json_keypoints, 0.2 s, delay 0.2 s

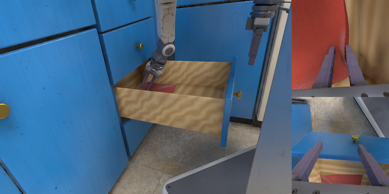R 472 -175 512, 6 5 -100, -70 71 -1, 78. L 783 152 350, 37 37 -85, 60 61 52, 22. Camera -11 373 742, 85 -23 -48, -33 -94 -12
{"right": {"points": [464.5, -180.3, 631.7, 506.1, -209.7, 512.5, 437.6, -140.1, 511.5]}, "left": {"points": [738.7, 107.1, 451.8, 795.2, 164.7, 360.5, 770.0, 139.3, 338.5]}}

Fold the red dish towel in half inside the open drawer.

{"left": {"points": [737.7, 106.4, 454.9, 799.3, 169.4, 368.1, 763.9, 133.7, 337.2]}}
